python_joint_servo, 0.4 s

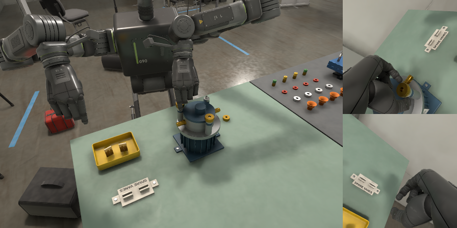R joints 119 50 -79 95 -95 82 -148, 565 -220 1049, 0 1 -100, 97 26 0, 7, tips 15 31 124, 15 63 125, 6 44 74, -10 40 66, -22 39 60. L joints 133 31 -101 115 81 -75 79, 479 53 982, -1 0 -100, -99 13 0, 21, tips 15 -22 125, 15 -72 126, 7 -44 73, -10 -39 64, -21 -39 58. Torso joints 176. Base. Camera 1037 -51 1417, -76 10 -65, 17 98 -5
right.servo_j([2.069, 0.870, -1.387, 1.664, -1.654, 1.425, -2.581])
right.gripper.move(0.007)
right.move_thumb(0.015, 0.031, 0.124)
right.move_index(0.015, 0.063, 0.125)
right.move_middle(0.006, 0.044, 0.074)
right.move_ring(-0.010, 0.040, 0.066)
right.move_little(-0.022, 0.039, 0.060)
left.servo_j([2.314, 0.545, -1.768, 2.014, 1.422, -1.307, 1.387])
left.gripper.move(0.021)
left.move_thumb(0.015, -0.022, 0.125)
left.move_index(0.015, -0.072, 0.126)
left.move_middle(0.007, -0.044, 0.073)
left.move_ring(-0.010, -0.039, 0.064)
left.move_little(-0.021, -0.039, 0.058)
torso.move(0.176)
base.move(0.000, 0.000, 0.000)

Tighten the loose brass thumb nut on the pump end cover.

right.servo_j([2.066, 0.870, -1.388, 1.665, -1.655, 1.422, -2.581])
right.move_thumb(0.014, 0.031, 0.125)
right.move_middle(0.006, 0.043, 0.073)
right.move_little(-0.021, 0.039, 0.060)
left.servo_j([2.386, 0.225, -1.874, 1.776, 1.645, -1.722, 2.199])
left.move_middle(0.006, -0.044, 0.074)
left.move_ring(-0.010, -0.040, 0.066)
left.move_little(-0.021, -0.039, 0.060)
torso.move(0.177)
